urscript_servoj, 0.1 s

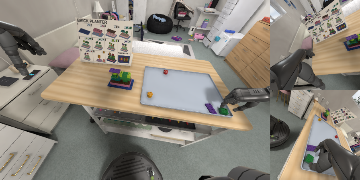R joints 116 112 -97 96 120 -86 -72, 286 -542 55, 0 0 -100, 55 84 0, 25, tips 15 19 125, 15 74 125, 7 44 75, -10 41 66, -22 39 60. L joints 98 50 -43 109 71 -111 46, 496 258 263, 0 0 -100, -100 0 0, 96, tips 15 12 123, 21 -106 124, 4 -106 125, -13 -107 122, -28 -104 102. Torso joints 171. Base. Head -11 40. Camera 164 -18 446, 62 -15 -77, -20 -98 3
servoj([2.0206, 1.9622, -1.6891, 1.6759, 2.1008, -1.5088, -1.2495]) # right
rq_move(188) # right
set_thumb([0.015, 0.019, 0.125]) # right
set_index([0.015, 0.074, 0.125]) # right
set_middle([0.007, 0.044, 0.075]) # right
set_ring([-0.010, 0.041, 0.066]) # right
set_little([-0.022, 0.039, 0.060]) # right
servoj([1.7176, 0.8724, -0.7510, 1.9054, 1.2432, -1.9362, 0.7998]) # left
rq_move(0) # left
set_thumb([0.015, 0.012, 0.123]) # left
set_index([0.021, -0.106, 0.124]) # left
set_middle([0.004, -0.106, 0.125]) # left
set_ring([-0.013, -0.107, 0.122]) # left
set_little([-0.028, -0.104, 0.102]) # left
set_torso([0.171])
set_base([0.000, 0.000, 0.0000])
set_head([-0.2005, 0.7010])

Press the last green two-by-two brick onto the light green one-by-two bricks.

servoj([2.0184, 1.9623, -1.6890, 1.6728, 2.0980, -1.5092, -1.2535]) # right
rq_move(187) # right
set_index([0.015, 0.075, 0.125]) # right
set_middle([0.006, 0.044, 0.075]) # right
set_base([0.000, 0.000, -0.0003])
set_head([-0.1981, 0.7005])
